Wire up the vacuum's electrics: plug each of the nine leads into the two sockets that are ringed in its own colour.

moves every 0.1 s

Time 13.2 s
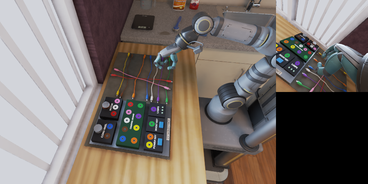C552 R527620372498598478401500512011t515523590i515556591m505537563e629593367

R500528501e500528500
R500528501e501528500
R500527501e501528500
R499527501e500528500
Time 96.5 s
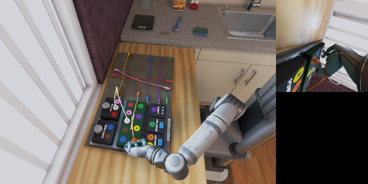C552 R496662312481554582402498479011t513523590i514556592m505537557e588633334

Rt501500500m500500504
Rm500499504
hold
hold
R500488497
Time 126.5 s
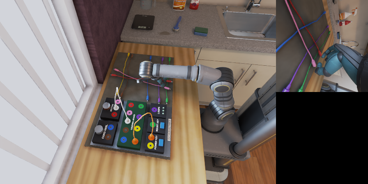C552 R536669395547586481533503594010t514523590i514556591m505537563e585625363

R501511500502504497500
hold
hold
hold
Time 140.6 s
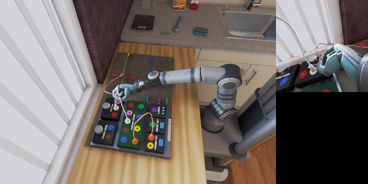C552 R472662364445544429421500561001t515529590i515547592m505538553e593622365

R500505500
hold
R499504500
R499504500
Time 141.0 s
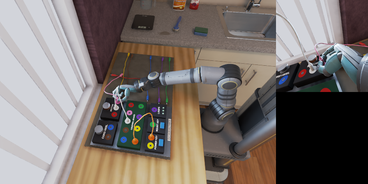C552 R472664364445544429421499561001t515529590i515547592m505538553e592622365

hold
hold
hold
hold
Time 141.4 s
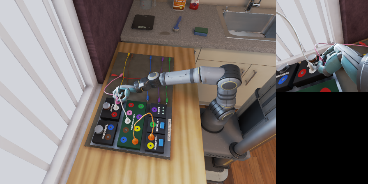C552 R472664364445544429421499561001t515529590i515547592m505538553e592622365

hold
Rt502514493i503485490
Rt503519489i505481486
Ri505481485
Rt503520488i505480485
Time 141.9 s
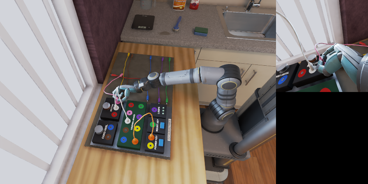C552 R472664364445544429421499561001t516529590i515547592m505538553e592622365

Ri505480485
hold
hold
Rm500498506
Rm500499508
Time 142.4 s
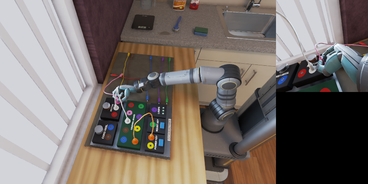C552 R472664364445544429421499561000t516530589i515547592m505538553e592622364

hold
Rm500499507
Rt502519489m500498506
hold
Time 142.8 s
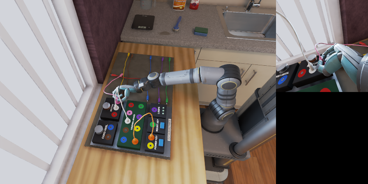C552 R472664364445544429421499561000t516530590i515547592m505535563e592622364

Rm500498505
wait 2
Rm499497504
Rm499497504
Rm500498504
Rm500499505
Rm500499505
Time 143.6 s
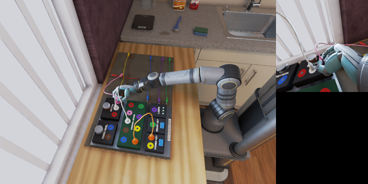C552 R472664364445544429421499561000t516530590i515547592m505530573e592622364

Rm500499505
hold
Rm500500506
Rm499501507
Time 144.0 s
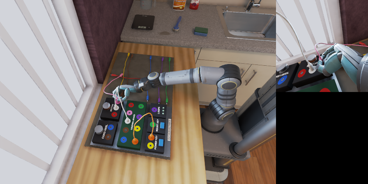C552 R472664364445544429421499561000t516529590i515547592m505528575e592622365

Rm499502508
Ri503487491m499504509
Rm500506510
Rm500508511
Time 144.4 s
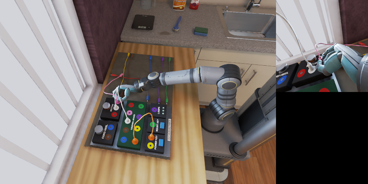C552 R472664365445545430421499561000t517530591i515549593m504528580e592622365

hold
hold
R500501497
hold
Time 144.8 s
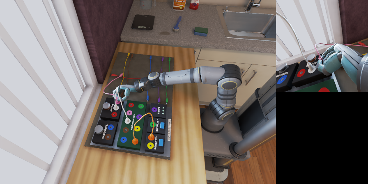C552 R473664365445545430421499561000t517531591i515549593m504529581e592622365

R500503496
R500504496
R500506496
R500507496
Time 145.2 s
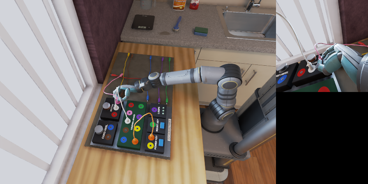C552 R473665365444544430421499562000t518531591i515550593m504531583e592622365

R500507496
R500508495
R499509495
R499510495
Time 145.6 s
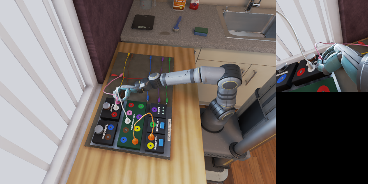C552 R473665365444544430421499562000t518532591i515550594m504532585e592622365

R499511495
R499511495
R499509496
R499510496
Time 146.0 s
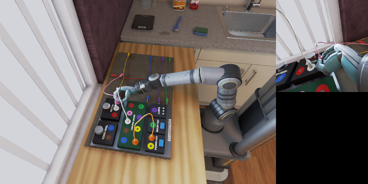C552 R473666364444544430421498561000t519532590i515550594m504533585e592622365

hold
R498510498
hold
hold
hold
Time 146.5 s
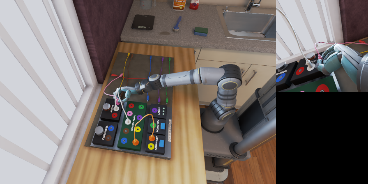C552 R473666363444544429421498561000t519532590i515550593m504532585e592622364

hold
hold
hold
hold
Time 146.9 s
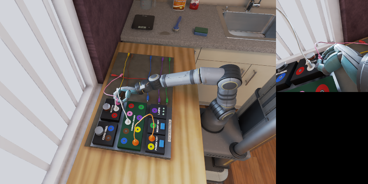C552 R473666363444544429421498561000t519532590i515550593m504532585e592622364

R499505500t499512493i502489494m500502502
R500501501t500503499i501497499m500501501
R500500501t500499500i500501500m500501500
R500500502t500498500
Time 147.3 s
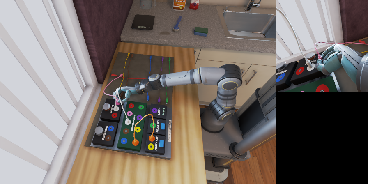C552 R474666363445545430421499561000t519531591i516551594m504533585e593622365

R502498503t500498500i499502500
R504495506t500497500i499502500
R507490510t498493500i499506498m500499491
R508487512t496494500i499504498m501500484
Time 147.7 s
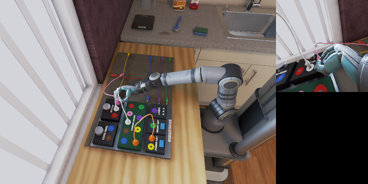C552 R475665365445545429421499561003t519527591i515554593m504533583e594622365

R508488512m501501484
R507491510m501503488
Rt498499500i500499500m500502495
Rt499500500
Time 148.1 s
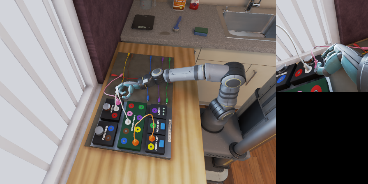C552 R477662368445545429421499561010t515523591i514556592m505535566e597621367

Rm500500499
R500499501
hold
Rm500501499
hold
R502497504502500498500
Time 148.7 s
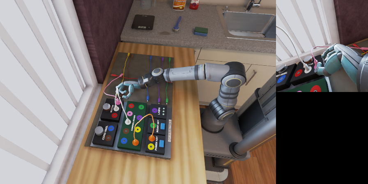C552 R477661368445545429421499561010t515523591i514556592m505536564e597621367

R508492511505499496500m500501499
R515485521510498494500
R523478531515497491500
R528473538519497489500m500500499
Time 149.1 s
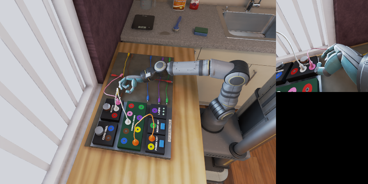C552 R483657375450556434419498559010t515523591i514556592m505536563e601620368

R531472543521497488500
R531472544522498487500
R530473544522498487500
R525476542522497487500
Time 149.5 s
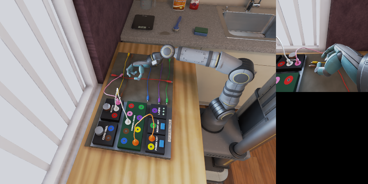C552 R493648389461577449417496556010t515523591i514556592m505536562e606620370

R518481540522497487500
R507487535521497487500
R497494530521497487500
R488500525521497487500
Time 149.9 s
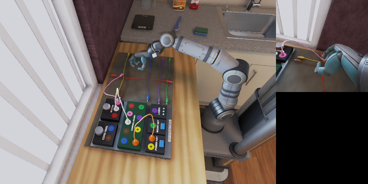C552 R496644401475591468415495552010t515523591i514556592m505536562e601620370

R480506521522497487500e454511491
R472510518522497487500
R465514515522496487500
R461517514521496488500
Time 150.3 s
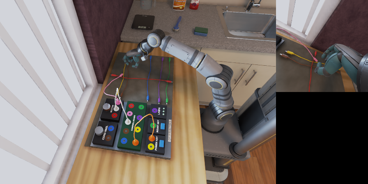C552 R489647407489599488412496548010t515523591i514556592m505536562e585625367

R459520515521496488500
R460524514521497488500
R463529512521497488500
R471536509519497489500
